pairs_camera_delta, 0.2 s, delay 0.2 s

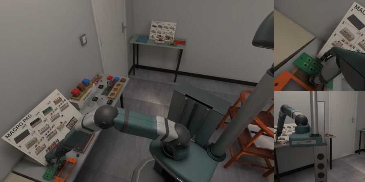R -507 454 871, -8 86 50, -96 -20 19, 35, tips 15 11 125, 16 78 125, 6 44 67. Base. Camera 1691, 1 -76 -65

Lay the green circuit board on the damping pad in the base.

position x=+2 y=-25 z=-13 rotation rx=+0.0 ry=+0.6 rz=+0.5 grip=-15 thumb thumb_x=+0 thumb_y=+5 thumb_z=+0 index index_x=+0 index_y=-5 index_z=+0 middle middle_x=+0 middle_y=+0 middle_z=+1
